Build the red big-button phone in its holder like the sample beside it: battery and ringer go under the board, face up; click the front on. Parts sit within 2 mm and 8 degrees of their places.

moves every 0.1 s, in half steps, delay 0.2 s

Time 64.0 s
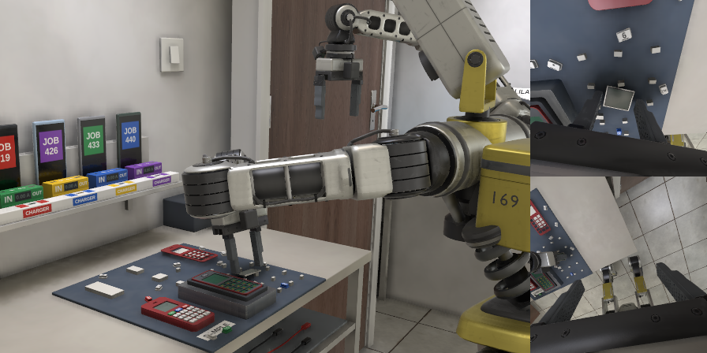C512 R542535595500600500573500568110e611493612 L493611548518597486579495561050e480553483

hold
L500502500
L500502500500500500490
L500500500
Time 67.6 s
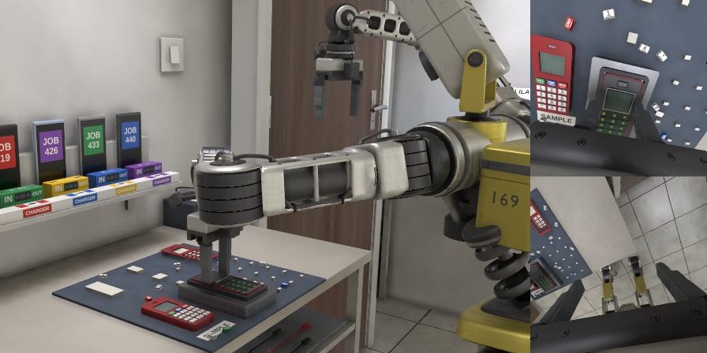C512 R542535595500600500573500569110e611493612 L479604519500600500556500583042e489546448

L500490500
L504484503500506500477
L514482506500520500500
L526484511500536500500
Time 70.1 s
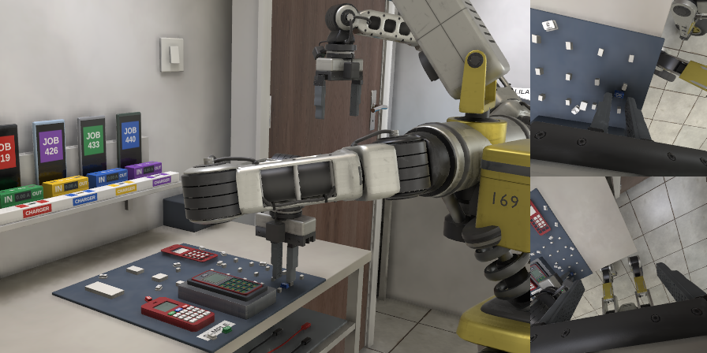C512 R542535595500600500573500569110e611493611 L512609532500600500581500442022e482550466

L500514500
L500512500
L500508500
L500504500
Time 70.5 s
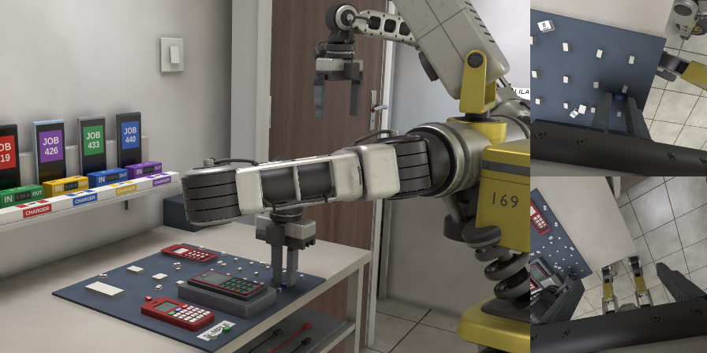C512 R542535595500600500573500569110e611493611 L512611532500600500581500441022e482551466

hold
L500500500500500500490
hold
hold
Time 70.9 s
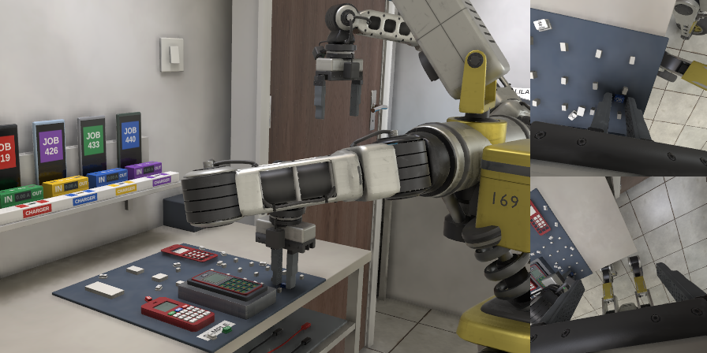C512 R542535595500600500573500569110e611493611 L512612532500600500581500441022e482552466

hold
L500496500
L500490500
L497480499500494500500
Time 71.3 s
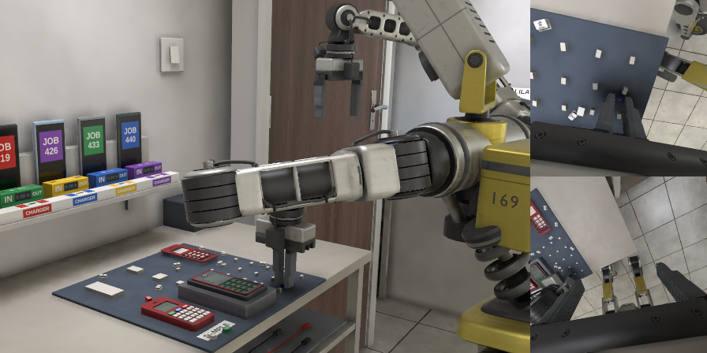C512 R542535595500600500573500568110e611493611 L512612532500600500581500441013e482552466

L493468495500486500500
L485464490500474500500
L475466484500458500500
L468472478500444500500
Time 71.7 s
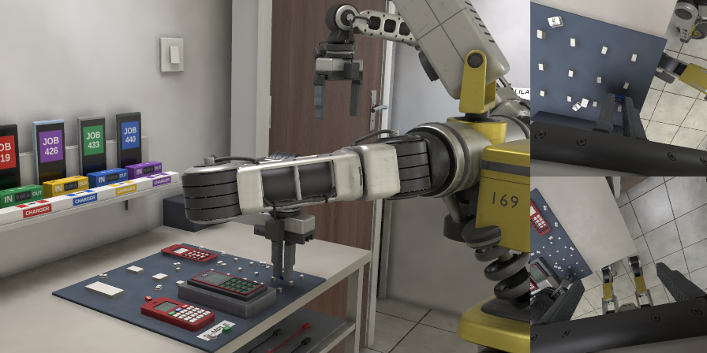C512 R542535595500600500573500568110e611493611 L510607531500600501585500447013e482550465

L462478475500432500500
L459482474500428500500
L458488472500426500500
L458492472500426500500
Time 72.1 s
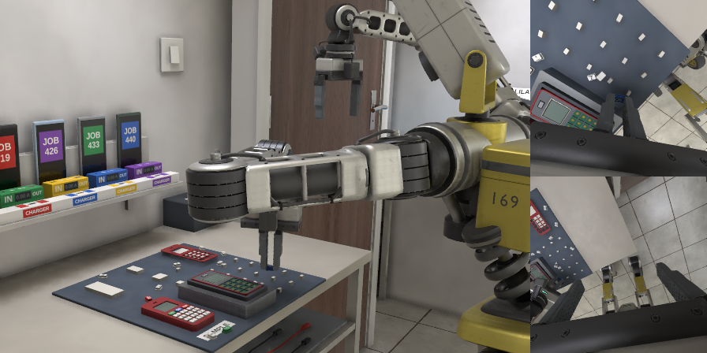C512 R542535595500600500573500569110e611493611 L503601527500600501599500488013e484547458

L458496472499426498500
L458498472500428500500
L458502472498428501500
L465504476498436501500
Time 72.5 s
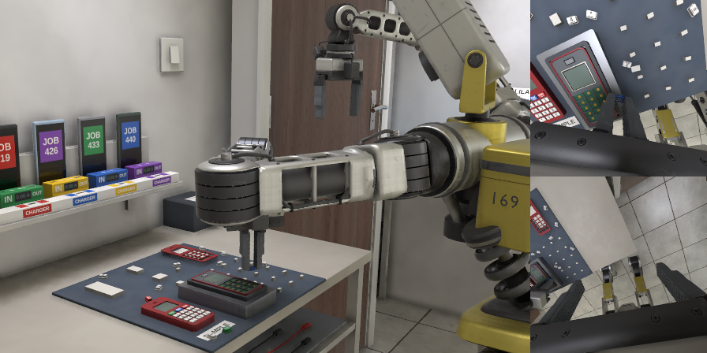C512 R542535595500600500573500568110e611493611 L494600521500600500591500542013e488545449

L469506480500446500500
L476510485500460500500
L485512490500472500500
L492510493500484500500
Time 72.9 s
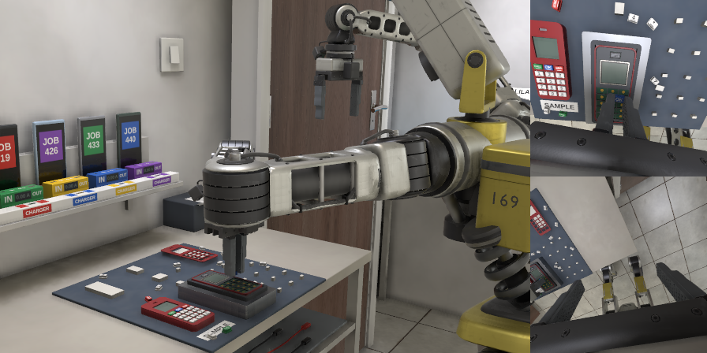C512 R542535595500600500573500568110e611493611 L487601516500600500563500577013e491544444

hold
hold
hold
L501502502
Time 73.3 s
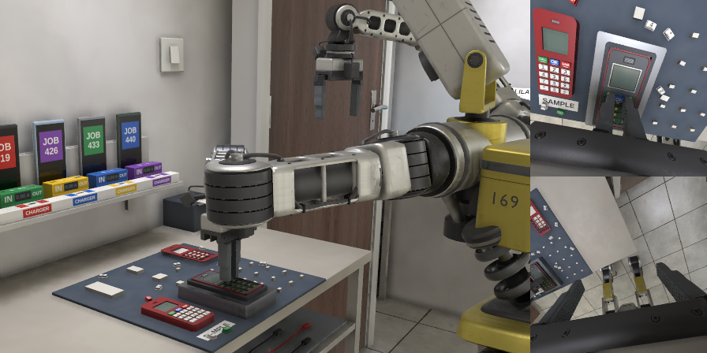C512 R542535595500600500573500568110e611493611 L485602515500600500555500583013e492544443

L502502504
L501504502
L499504498
hold
L500502500
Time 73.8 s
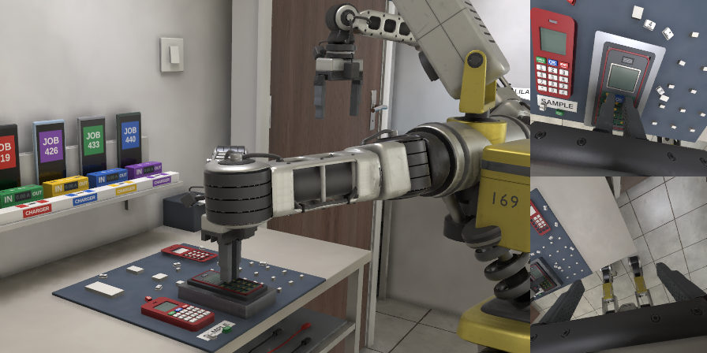C512 R542535595500600500573500568110e611493611 L486603515500600500556500583013e492545443

L500504500
L500504500
hold
hold
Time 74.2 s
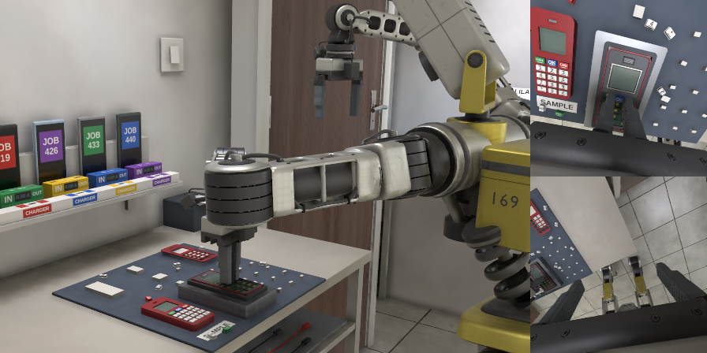C512 R542535595500600500573500569110e611493611 L485604515500600500556500583013e492545443

L500500500500500500503
hold
hold
L500494500
L499486498500498500500
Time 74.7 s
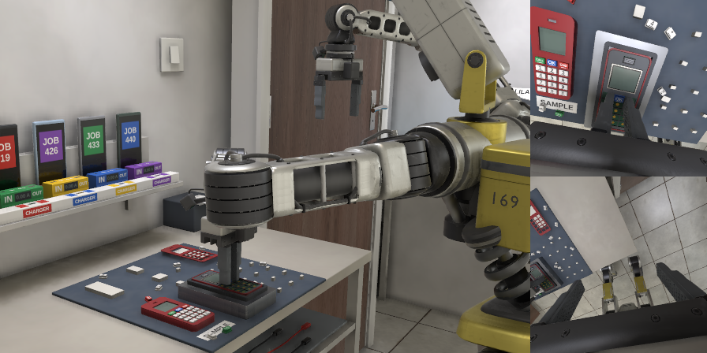C512 R542535595500600500573500569110e611493611 L485604515500600500556500583016e492545443

L501482488500484500500
L501484477500468500500
L502488465500454500500
L502490456500442500500
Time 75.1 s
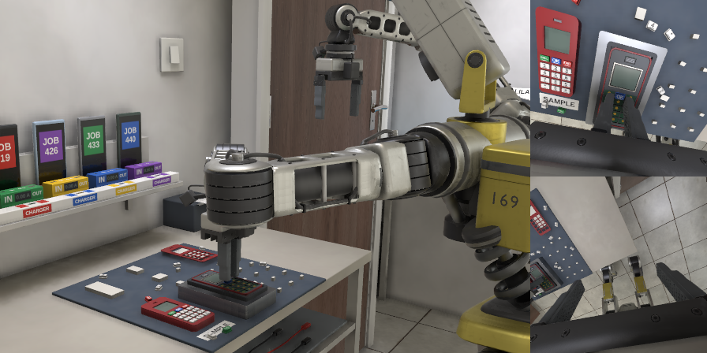C512 R542535595500600500573500568110e611493611 L485602514500600500554500584016e493544442

L502496449500434500500
L502500444500428500500
L501504443500426500500e546490455
L501508443500426500500e550490458
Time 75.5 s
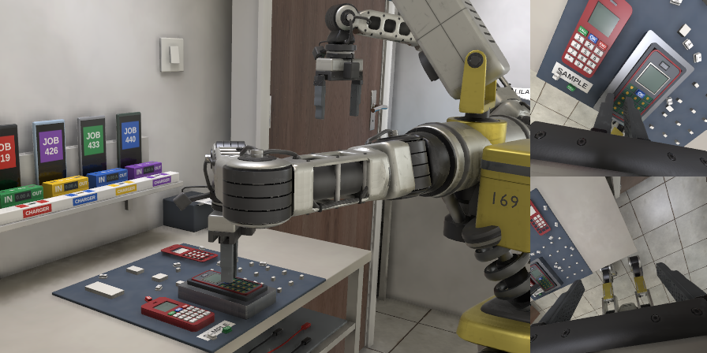C512 R542535595500600500573500569110e611493611 L486600505500600500513500599016e499541434

L501512443500426500500e550492462
L501518443499428498500
L502522452500436500500
L500526462500448500500
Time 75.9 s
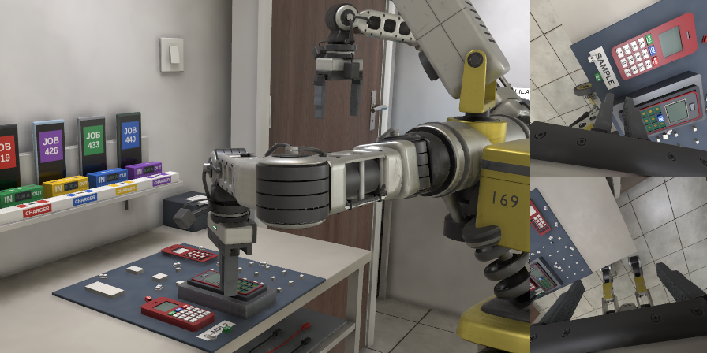C512 R542535595500600500573500569110e611493611 L486601492500600500459500591016e510539424

L500530475500466500500
L501530484500480500500
L501518493500490500500
hold
